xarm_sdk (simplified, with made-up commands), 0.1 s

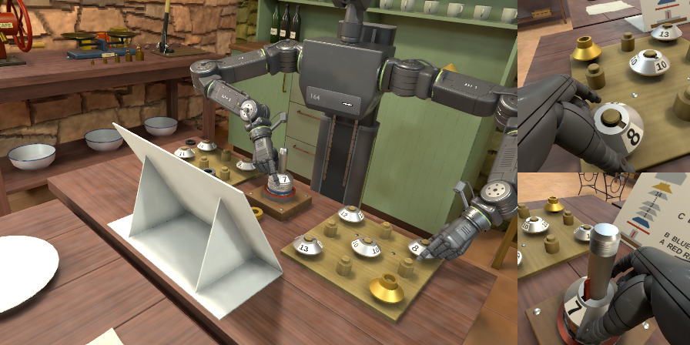R 463 3 852, -18 50 -85, 94 34 -1, 45, tips 13 0 105, 13 78 106, 6 38 52, -9 35 47, -18 35 43. L 463 422 793, -5 -53 -85, -100 9 0, 58, tips 12 9 104, 12 -87 104, 5 -37 62, -8 -34 55, -18 -33 50. Base. Camera 1342 441 1346, -78 -45 -45, -53 84 8
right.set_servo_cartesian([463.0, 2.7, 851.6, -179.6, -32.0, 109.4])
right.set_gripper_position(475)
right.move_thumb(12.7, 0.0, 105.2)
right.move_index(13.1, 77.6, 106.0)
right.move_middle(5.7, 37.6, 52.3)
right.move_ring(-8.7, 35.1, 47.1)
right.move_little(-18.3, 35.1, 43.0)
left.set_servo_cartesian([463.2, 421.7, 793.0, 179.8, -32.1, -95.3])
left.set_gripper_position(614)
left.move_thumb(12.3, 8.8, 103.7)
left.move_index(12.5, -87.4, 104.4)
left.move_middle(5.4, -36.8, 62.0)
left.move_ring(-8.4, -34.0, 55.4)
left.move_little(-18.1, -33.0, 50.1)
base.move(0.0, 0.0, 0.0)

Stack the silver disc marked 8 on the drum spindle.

right.set_servo_cartesian([462.5, 1.8, 851.0, -179.6, -31.9, 109.4])
right.set_gripper_position(317)
right.move_thumb(12.7, 3.0, 105.2)
right.move_index(13.1, 74.6, 106.0)
right.move_middle(5.7, 37.7, 52.3)
right.move_ring(-8.9, 35.3, 46.8)
right.move_little(-17.9, 35.1, 42.9)
left.set_servo_cartesian([463.1, 420.0, 792.9, 179.7, -32.1, -94.7])
left.set_gripper_position(489)
left.move_thumb(12.3, -2.2, 104.7)
left.move_index(12.5, -79.4, 105.4)
left.move_middle(5.4, -37.0, 61.9)
left.move_ring(-8.5, -34.1, 54.5)
left.move_little(-17.9, -33.1, 50.2)
